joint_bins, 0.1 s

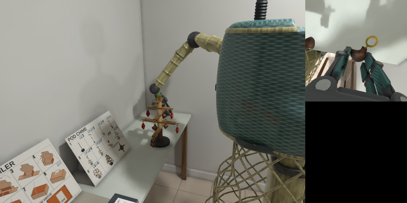R joints 104 44 24 83 116 64 18, 657 -528 123, -41 -15 -90, 7 -99 13, 36. Torso joints 812. Base. Camera 50 1016 803, 41 -85 -33, -91 -42 -4

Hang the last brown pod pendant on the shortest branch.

139 127 118 149 115 119 153 76 129 128 128 128
